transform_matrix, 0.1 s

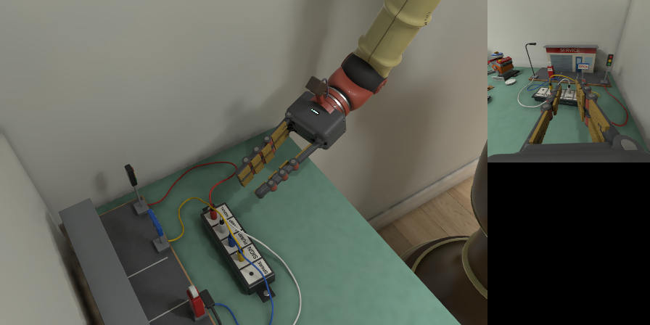R 628 -177 99, 90 33 -27, 35 -94 1, 32. Camera 819 283 734, -22 -61 -76, -93 38 -3
matrix: 0.247 0.348 0.905 0.628 0.100 -0.938 0.333 -0.177 0.964 0.009 -0.266 0.099; gripper: 0.032

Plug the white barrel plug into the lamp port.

matrix: 0.319 0.356 0.878 0.610 0.126 -0.934 0.333 -0.184 0.939 0.005 -0.343 0.128; gripper: 0.071
